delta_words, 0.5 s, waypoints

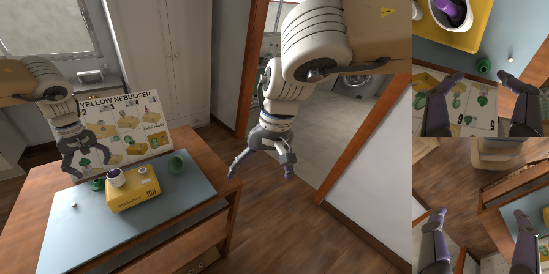R 137 309 269, 0 100 0, -100 0 1, 126, tips 0 -74 146, 0 74 147. L -380 390 371, -3 100 2, -63 0 -78, 62, tips 0 40 146, 0 -39 147. Base. Camera 511, 0 58 81, 100 0 0

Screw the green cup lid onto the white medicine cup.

R right 1 near 1 tipaway 0 L left 23 down 51 away 10 tipnear 1 ccw 9 tipright 1 open 1t500501500i500499500 B501500500
